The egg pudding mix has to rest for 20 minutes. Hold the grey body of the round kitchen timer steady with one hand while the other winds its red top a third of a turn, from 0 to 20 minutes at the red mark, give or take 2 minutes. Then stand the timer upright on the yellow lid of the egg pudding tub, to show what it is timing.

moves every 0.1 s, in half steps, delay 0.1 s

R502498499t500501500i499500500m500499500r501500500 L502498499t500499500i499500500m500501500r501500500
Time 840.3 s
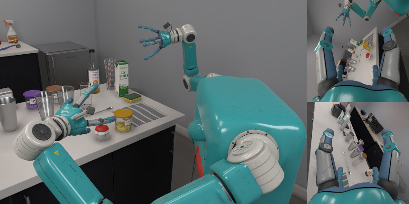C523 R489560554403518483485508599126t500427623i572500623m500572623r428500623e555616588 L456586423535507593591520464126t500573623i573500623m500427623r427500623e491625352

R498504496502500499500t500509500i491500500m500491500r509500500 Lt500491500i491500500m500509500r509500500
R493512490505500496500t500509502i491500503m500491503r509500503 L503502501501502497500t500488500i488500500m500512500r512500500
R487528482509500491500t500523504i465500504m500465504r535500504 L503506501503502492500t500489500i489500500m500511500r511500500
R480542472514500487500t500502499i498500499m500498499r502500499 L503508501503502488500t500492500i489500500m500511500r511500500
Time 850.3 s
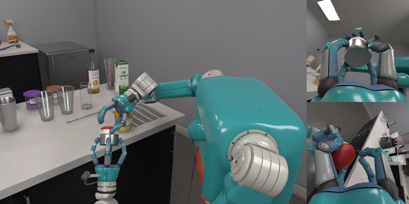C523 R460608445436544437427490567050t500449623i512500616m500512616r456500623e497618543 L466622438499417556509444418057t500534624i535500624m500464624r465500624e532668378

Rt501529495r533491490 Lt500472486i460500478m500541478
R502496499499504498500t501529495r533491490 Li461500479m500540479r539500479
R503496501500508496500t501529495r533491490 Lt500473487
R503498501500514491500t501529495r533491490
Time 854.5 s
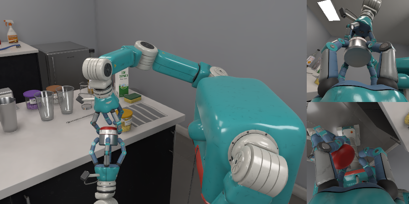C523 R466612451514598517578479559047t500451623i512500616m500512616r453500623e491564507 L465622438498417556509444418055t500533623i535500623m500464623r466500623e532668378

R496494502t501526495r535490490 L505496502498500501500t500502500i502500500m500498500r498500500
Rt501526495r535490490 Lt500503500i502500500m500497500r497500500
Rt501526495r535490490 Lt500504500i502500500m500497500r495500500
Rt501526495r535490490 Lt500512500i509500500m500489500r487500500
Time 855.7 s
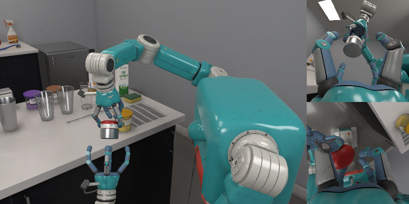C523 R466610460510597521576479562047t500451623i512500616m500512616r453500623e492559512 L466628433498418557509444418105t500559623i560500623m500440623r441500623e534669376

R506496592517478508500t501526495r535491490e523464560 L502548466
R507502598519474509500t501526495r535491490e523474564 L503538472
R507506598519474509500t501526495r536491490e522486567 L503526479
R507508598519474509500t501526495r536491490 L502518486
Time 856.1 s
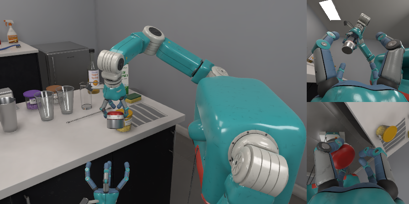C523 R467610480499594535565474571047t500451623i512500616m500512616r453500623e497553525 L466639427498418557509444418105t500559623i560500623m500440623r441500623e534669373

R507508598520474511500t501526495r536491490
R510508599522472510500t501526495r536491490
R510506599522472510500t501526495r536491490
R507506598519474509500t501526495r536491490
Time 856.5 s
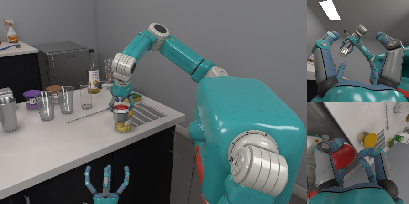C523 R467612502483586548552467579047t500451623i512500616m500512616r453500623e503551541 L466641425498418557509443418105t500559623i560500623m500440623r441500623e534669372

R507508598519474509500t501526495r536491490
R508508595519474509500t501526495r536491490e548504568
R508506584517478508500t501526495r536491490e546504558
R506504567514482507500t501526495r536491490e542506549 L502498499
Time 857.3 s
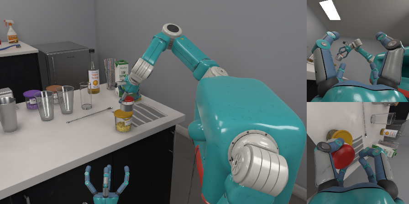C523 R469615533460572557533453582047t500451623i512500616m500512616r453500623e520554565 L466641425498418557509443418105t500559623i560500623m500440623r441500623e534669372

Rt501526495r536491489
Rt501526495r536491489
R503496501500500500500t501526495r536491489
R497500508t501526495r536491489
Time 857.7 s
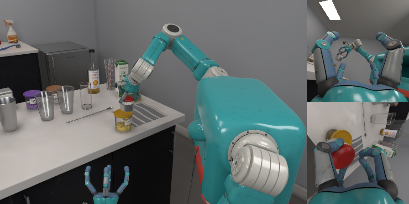C523 R469615533460572557533453582047t500451623i512500616m500512616r453500623e520554565 L466641425498418557509443418105t500559623i560500623m500440623r441500623e534669372

R490506518501500497500t501526495r536491489
R483512530500500496500t501526495r536491489
R478518539500500496500t501526495r536491489
R478522539500500496500t501526495r536492489
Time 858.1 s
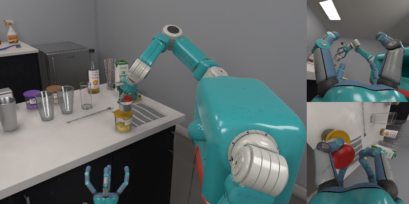C523 R466618538461572557532452582047t500451623i512500616m500512616r453500623e521556567 L466641425498418557509443418105t500559623i560500623m500440623r441500623e534669372

R482524532500500496500t501526495r536492489
R489524520t501526495r536492489
R496520511t501526495r536492489
R501514502t501526495r536492489
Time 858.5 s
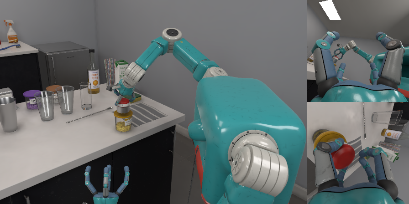C523 R462624545463573558531451582047t500451623i512500616m500512616r453500623e521559569 L466641425498418557509443418105t500559623i560500623m500440623r441500623e534669372

R502508499t501526495r536492489
R502502499t501526495r536492489
Rt501526495r536492489
Rt501526495r536492489
Rt501526495r536492489
Rt501520497r528497494
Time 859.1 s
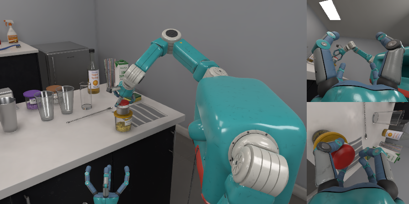C523 R462625545463573558531451582048t500450623i512500616m500512616r453500623e521560569 L467641425498418557509443418105t500559623i560500623m500440623r441500623e534669372

Rt500507500r510498499
R502498499t500499500i501500500m500501500r499500500
Rt500498500i502500500m500502500r498500500
Rt500497500i504500501m500504501r498500500
Rt500497500i505500501m500505501r497500500
Rt500489500i525500506m500525506r489500500
R502498499t500482499i540500507m500540507r480500500
R502496499t500486500i538500506m500538506r485500500
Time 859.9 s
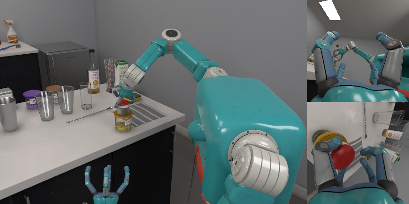C523 R462626545463573557530451582061t500445623i519500618m500519618r447500623e521560569 L466641425498418557509443418105t500559623i560500623m500440623r441500623e534669372

R505488496t500496500i526500501m500526501r495500500
R508480490t500505501r505500500
R513468481t500508500i506500499m500506499r507500500
R518456472t500507500
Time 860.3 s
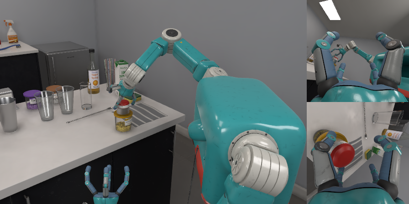C523 R462624544463573557530451582109t500434623i556500624m500556624r435500623e521560569 L466641425498418557509443418105t500559623i560500623m500440623r441500623e534669372

R524444465t500504500
R526440462e505464482
R526442464
R521450469
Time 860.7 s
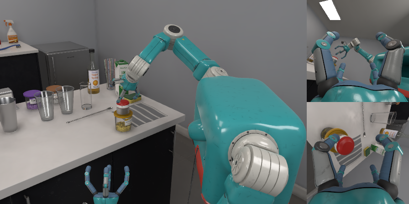C523 R467613537463573557530451582105t500440623i559500623m500559623r440500623e522554566 L466641425498418557509443418105t500559623i560500623m500440623r441500623e534669372

R514464478
R509476487
R506488493
hold
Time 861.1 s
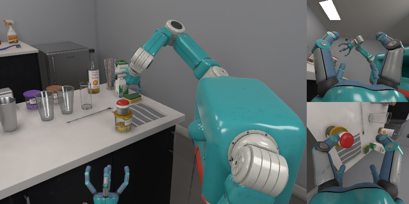C523 R470605531463573557530451582105t500441623i559500623m500559623r440500623e522550564 L466641425498418557509443418105t500559623i560500623m500440623r441500623e534669372

hold
R503498501
hold
hold
hold
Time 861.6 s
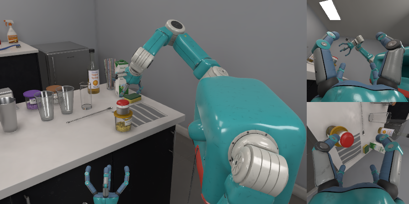C523 R471605531463573558531451582105t500441623i559500623m500559623r440500623e522550564 L466641425498418557509443418105t500559623i560500623m500440623r441500623e534669372

hold
hold
hold
hold
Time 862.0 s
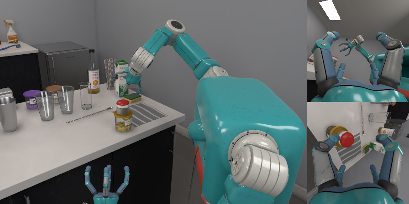C523 R471605531463573558531451582105t500441623i559500623m500559623r440500623e522550564 L466641425498418557509443418105t500559623i560500623m500440623r441500623e534669372

hold
hold
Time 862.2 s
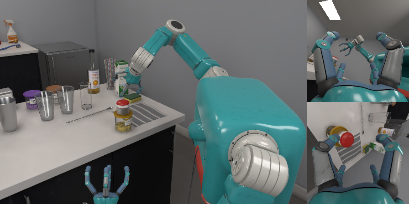C523 R471605531463573557531451582105t500441623i559500623m500559623r440500623e522550564 L466641425498418557509443418105t500559623i560500623m500440623r441500623e534669372

hold
hold
hold
hold
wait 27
done
